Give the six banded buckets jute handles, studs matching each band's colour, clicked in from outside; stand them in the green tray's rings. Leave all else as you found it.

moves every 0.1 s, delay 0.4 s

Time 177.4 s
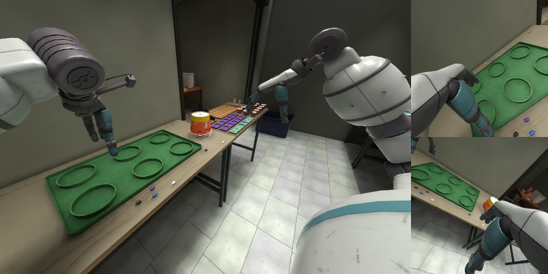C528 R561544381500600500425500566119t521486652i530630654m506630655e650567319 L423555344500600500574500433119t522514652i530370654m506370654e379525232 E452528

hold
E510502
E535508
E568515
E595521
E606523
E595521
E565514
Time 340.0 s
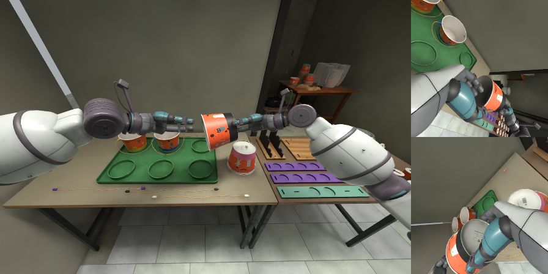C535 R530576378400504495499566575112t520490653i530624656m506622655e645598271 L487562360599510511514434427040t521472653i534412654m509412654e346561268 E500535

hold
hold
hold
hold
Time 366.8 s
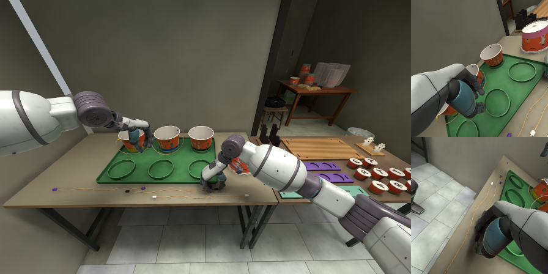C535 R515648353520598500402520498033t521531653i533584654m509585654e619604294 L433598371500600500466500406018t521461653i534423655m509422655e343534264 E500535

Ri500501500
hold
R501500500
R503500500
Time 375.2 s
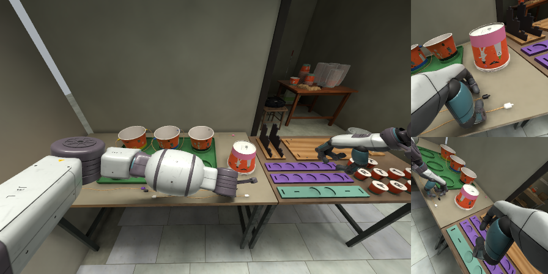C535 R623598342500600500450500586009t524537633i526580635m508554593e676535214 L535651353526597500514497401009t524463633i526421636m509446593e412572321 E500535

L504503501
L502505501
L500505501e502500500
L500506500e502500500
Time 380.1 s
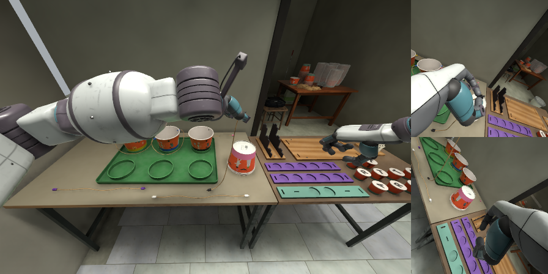C535 R623585342518597518443496582009t524537633i526580635m508554593e675528209 L529550355579554528539490409000t525456633i528431635m509444579e385548312 E500535

R501494500502498497500 L470466502506493486500e478504477
R501495500502498497500 L487460508506494488500e495499495
R501495500502499497500 L498457515506495489500e508497508
R500494500503499497500 L503457520506495490500e517504517
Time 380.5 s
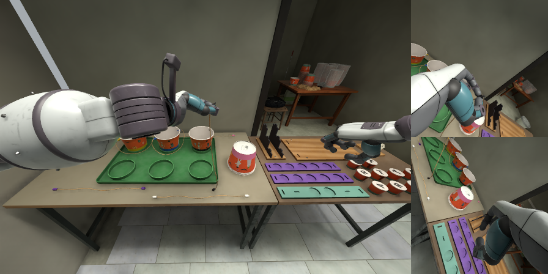C535 R623582342523595522442495581009t524537633i526580635m508554593e675526208 L505542354586531541547489412000t525456633i528431635m509444579e363555293 E500535

R499494500503499497500 L503459523506495491500e523513521
R497494500503499497500 L503460524506496492500e528522523
R493494502503499496500 L503460524506496492500e530519523
R480495506505498495500 L504460524505495492500e534519525
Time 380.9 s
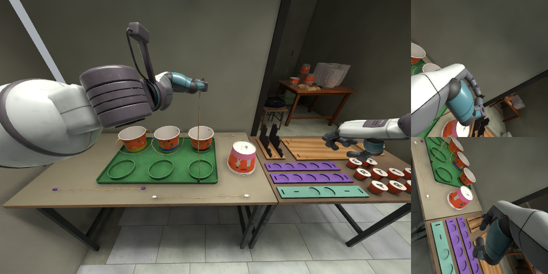C535 R623580342526593526440495580009t524537633i526580635m508554593e674525206 L501523360586513550551488415000t525456633i528431635m509444579e364555294 E500535

R466498509506497494500 L504460523506495492500e533514523
R454500512507497493500 L504463523506496492500e536517522
R448500515509497493500 L503464522505496492500e533512520
R444501516509497493500 L503467522505496493500e528503517
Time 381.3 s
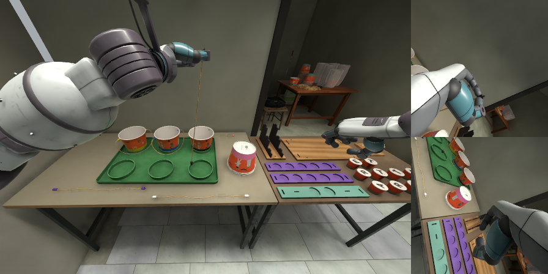C535 R619577343531590532438494578009t524537633i526580635m508554593e675527208 L502505370583500555555489417000t525456633i528431635m509444579e376562304 E500535

R445501515509496492500 L503466520505496493500e530502517
R445501515509496492500 L503468518505496493500e535509517
R444501515508497492500 L503472517504497494500
R442501515509497492500 L503475515504497495500
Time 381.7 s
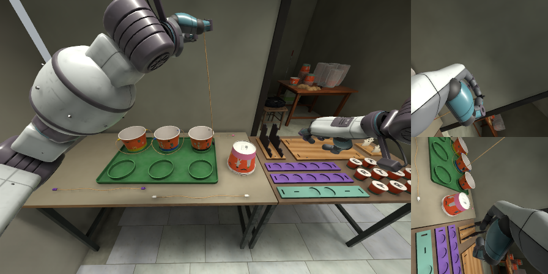C535 R598577349538582543433492574009t524537633i526580635m508554593e675549227 L503488379580487559558489419000t525456633i528431635m509444579e389565312 E500535

R439502516510496492500e460544565 L500483511503497496500
R436502516510496491500e454538564 L500490505
R435501516510496491500e449534562 L500496501501500498500
R435502517511496492500e447530555
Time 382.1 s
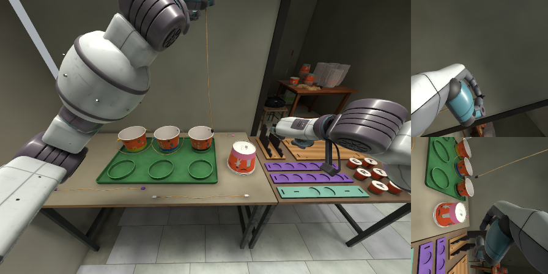C535 R575577356544571555429490570009t524537633i526580635m508554593e663575256 L504475387575477562561488421000t525456633i528431635m509444579e401565318 E500535

R435503517511496493500e447526548 L500502501500500500500
R436502517511496492500e446521544 L500499500
R437503517511496492500e447517538
R437503517512495492500e449514533
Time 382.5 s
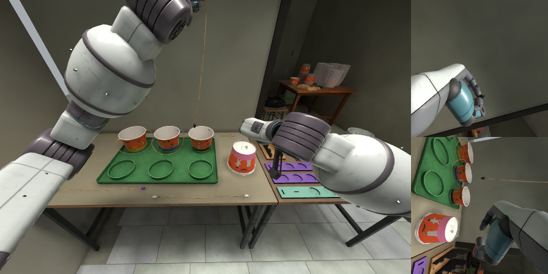C535 R548577363548556567424489564009t524537633i526580635m508554593e642590282 L504473388574474562561488422000t525456633i528431635m509444579e403565319 E500535

R439502516511495493500e452510529 Lt502492497
R444503515510496494500e456508524
R458502512508496495500
R473501508505497497500
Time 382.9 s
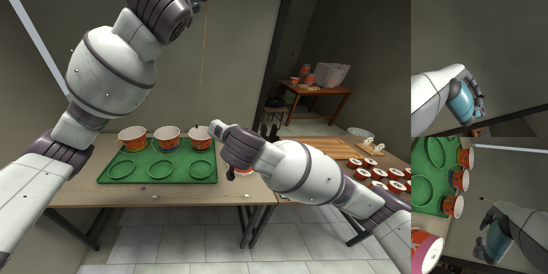C535 R521577371550539577419488558009t524537633i526580635m508554593e619597299 L504473388574474562561488422000t525456633i528431635m509444579e403565319 E500535

R489501504
R498500502501499500500
hold
hold
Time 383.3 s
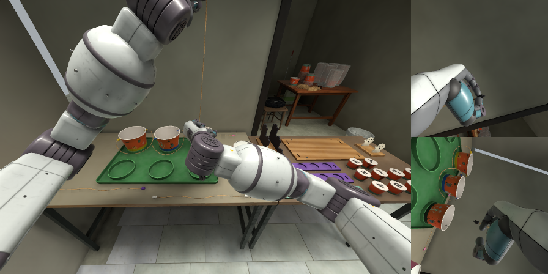C535 R502577376549526583416488553009t524537633i526580635m508554593e603600307 L504473388574474562561488422000t525455633i528431635m509444579e403565319 E500535

hold
hold
hold
hold
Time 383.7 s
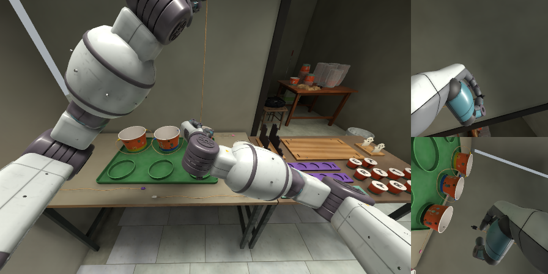C535 R501577377548525584416487552009t524537633i526580635m508554593e603600307 L504473388574475562561488422000t526455633i528431635m509444579e403565319 E500535

hold
hold
hold
hold
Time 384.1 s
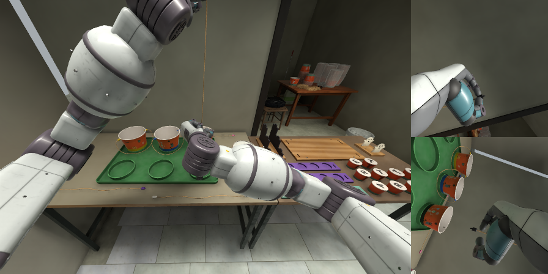C535 R501577377548526584416487552009t524537633i526580635m508554593e603600307 L504473388574474562561488422000t526455633i528431635m509444579e403565319 E500535

hold
hold
hold
hold
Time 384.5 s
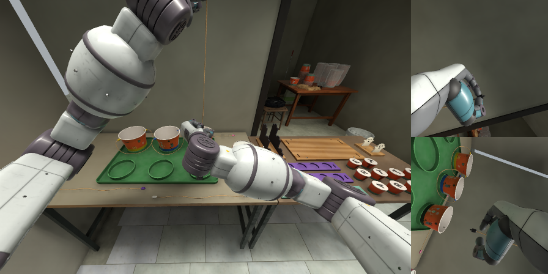C535 R501577377548526584416487552009t524537633i526580635m508554593e603600307 L504473388574474562561488422000t526455633i528431635m509444579e403565319 E500535

hold
hold
hold
hold
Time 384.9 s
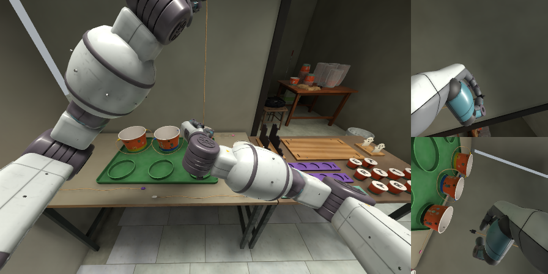C535 R501577377548526584416487552009t524537633i526580635m508554593e603600307 L504473388574474562561488422000t526455633i528431635m509444579e403565319 E500535

hold
hold
hold
hold
